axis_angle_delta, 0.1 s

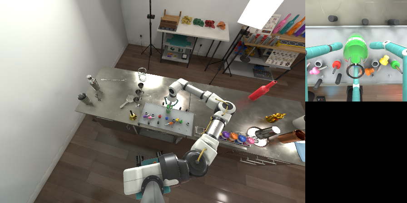R 530 -273 134, 0 1 -100, -83 -57 0, 66, tips 0 -39 199, 34 20 199, -34 20 200. Base. Camera 41 -22 1148, 49 -8 -87, -17 -98 0

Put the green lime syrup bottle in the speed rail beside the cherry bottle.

position: 0.0 0.0 -2.4; rotation: -0.26 0.60 0.76 0.1; gripper: 6.7; thumb: 0.0 0.1 0.0; index: 0.0 0.0 0.0; middle: 0.0 0.0 0.0
base: 0.0 0.0 0.0
